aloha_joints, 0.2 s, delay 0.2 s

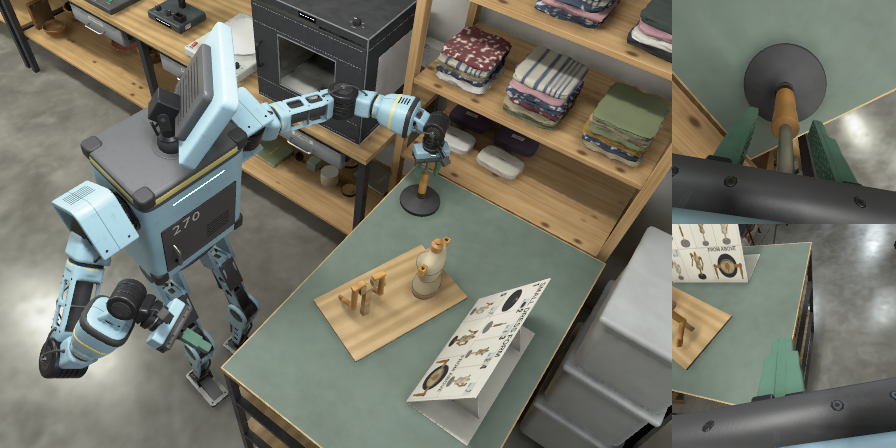R joints 37 46 -1 141 -123 90 23, 425 -260 304, 74 34 -58, 41 -91 0, 0. L joints 79 78 -69 61 -94 88 -57, 391 696 146, 0 0 -100, -63 -78 0, 53. Torso joints 506. Base. Camera 1035 -536 1534, -40 48 -78, 74 67 3
[1.387, 1.365, -1.199, 1.066, -1.645, 1.543, -0.993, 0.48, 0.641, 0.807, -0.017, 2.465, -2.146, 1.577, 0.397, 0.00, 0.506, 0.000, 0.000, 0.000]

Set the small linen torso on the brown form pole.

[1.388, 1.364, -1.197, 1.060, -1.643, 1.546, -0.995, 0.56, 0.642, 0.807, -0.017, 2.464, -2.146, 1.577, 0.397, 0.00, 0.506, 0.000, 0.000, 0.000]
